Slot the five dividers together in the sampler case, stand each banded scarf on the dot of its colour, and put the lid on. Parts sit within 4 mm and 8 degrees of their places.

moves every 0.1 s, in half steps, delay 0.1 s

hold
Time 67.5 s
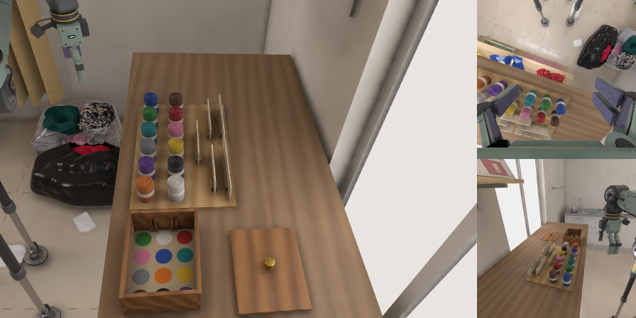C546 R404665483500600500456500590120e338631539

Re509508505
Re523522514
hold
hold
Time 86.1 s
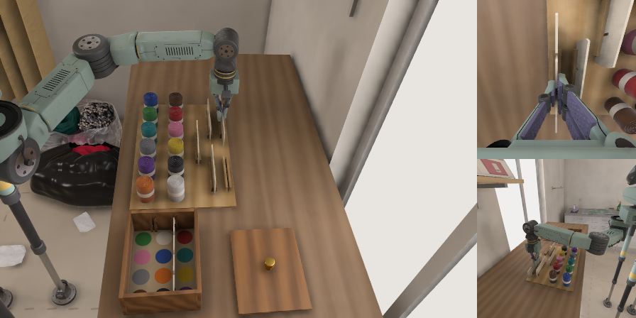C546 R503705498500600501401500489002e414657490

R500422497
R496408489
R492412475
R487430450
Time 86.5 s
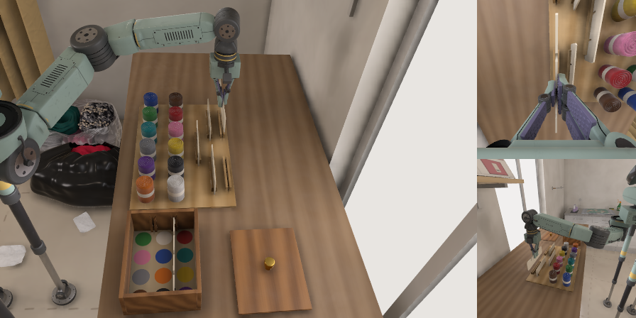C546 R503688495500600501401500489002e415649487

R482450428
R476472410
R472490399
R470500392
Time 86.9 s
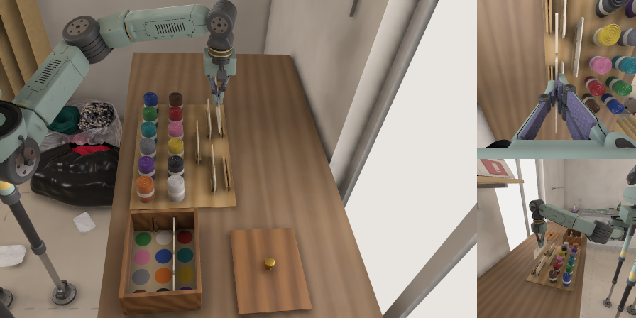C546 R498681478500600502401501489002e411644487

R469502391
R469502391
R472500393
R471500390
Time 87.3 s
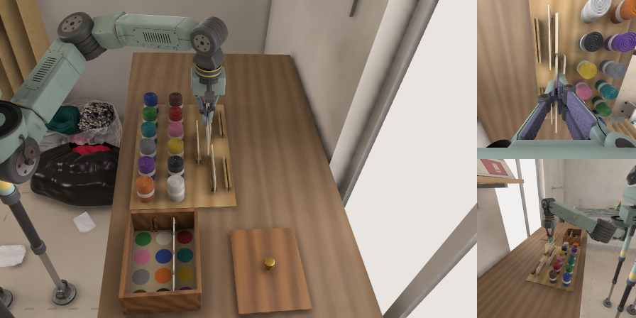C546 R492681455500600502401500489002e410642487

R470500389497500500500
R470500392
R470502392
R470502389
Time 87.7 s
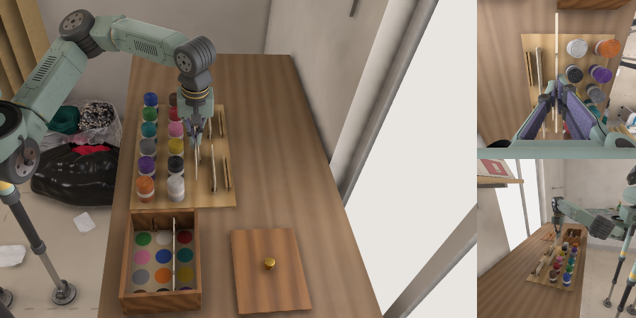C546 R485681432500600501401501489002e414638484

R472500393
R471500390
R470500389e551492470
R470500392e561506467
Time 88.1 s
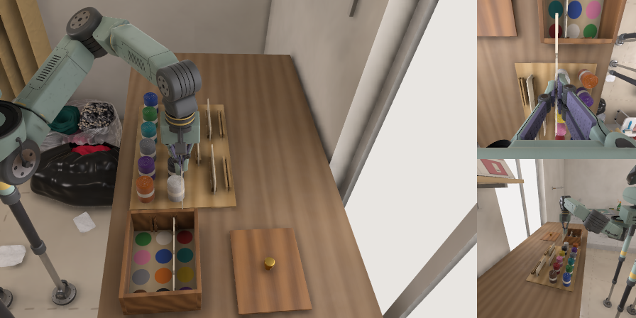C546 R479681410500600501401501489002e422634478

R470500392
R471500390e567498454
R472498393e572506448
R472500393e570502441
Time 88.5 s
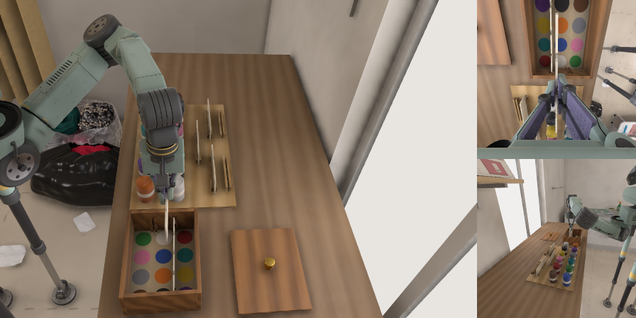C546 R472680387500600501401500489002e437635468

R474504403e568512440
R477512418e559516448
R485524443e537512465
R493526471
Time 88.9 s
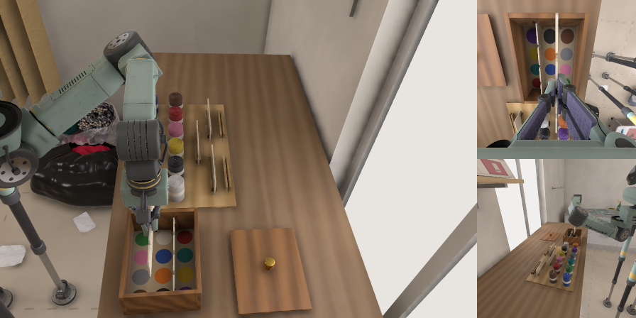C546 R468683370500600501401500489002e448636457

R496522489
hold
R502504501
hold
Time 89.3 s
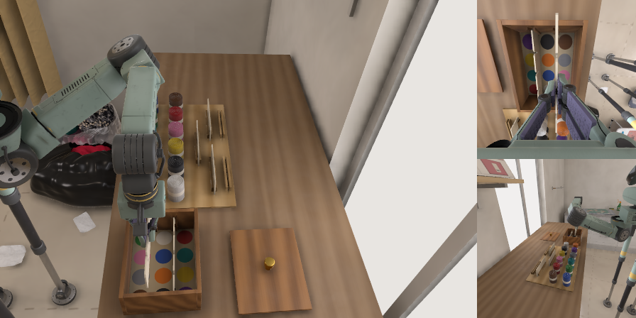C546 R467686369500600500401500489002e449637456

hold
R500506500499500502500
R500512500
R502522501
R500528500
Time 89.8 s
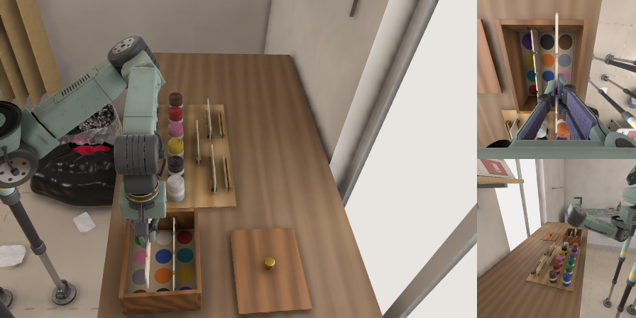C546 R468688369500600500401500489002e449639456

R500534500
R500534500498500499500
R500534500
R500534500
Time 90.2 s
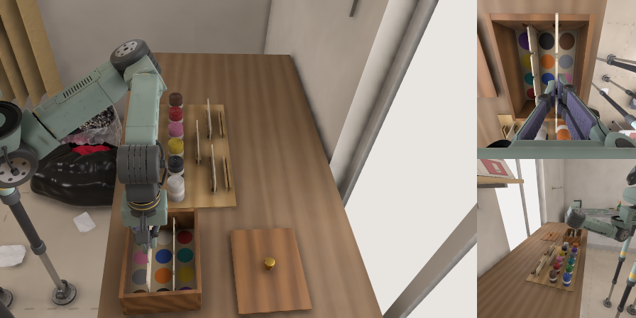C546 R468695369500600500401500489002e450641457

R500534500
R500534500
R500532500
R500530500
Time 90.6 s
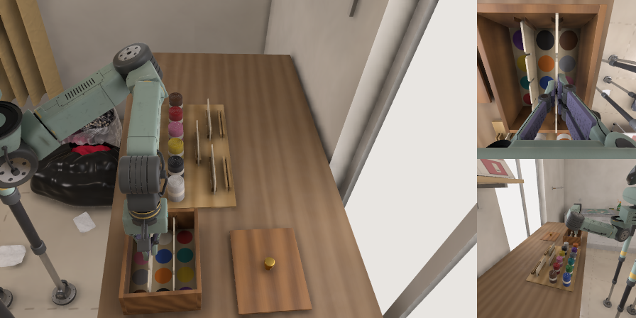C546 R468702369500600499401500489002e451644458

R500524500
R500520500
R500514500
R500508500
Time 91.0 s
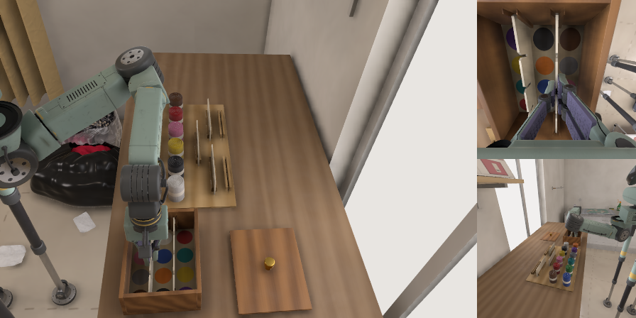C546 R468707369500600499401500489002e452646458

R499506502
hold
hold
R500500500500500500500
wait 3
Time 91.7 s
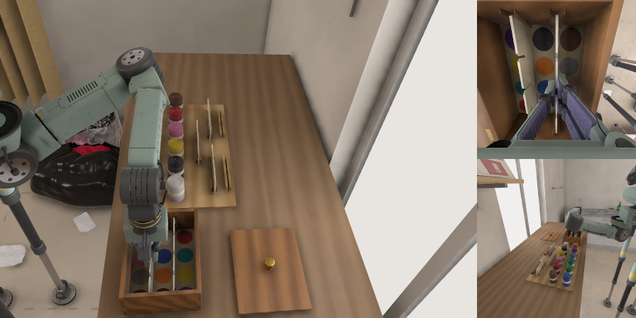C546 R468707368500600500401500489002e452646457

R500500500500500500510
hold
hold
hold
hold
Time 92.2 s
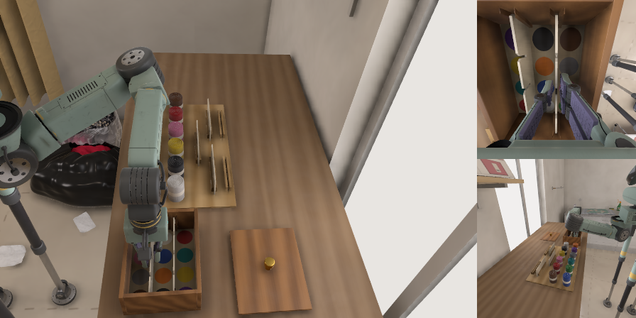C546 R468707368500600500401500489016e452646457

hold
R500496500500500500504
R500488503499500502500
R500470503
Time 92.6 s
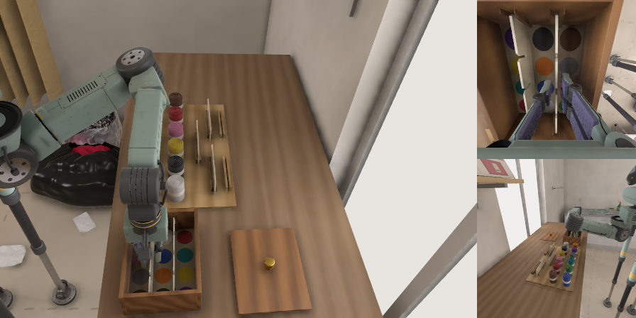C546 R467707368500600500401500489017e452646458

R500442503
R505426509
R513432531
R525452557
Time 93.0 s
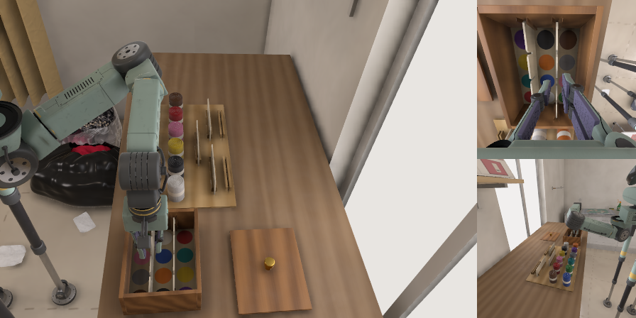C546 R468695370500600499401500489020e448641460

R536476582
R540494596
R542502600
R543500601
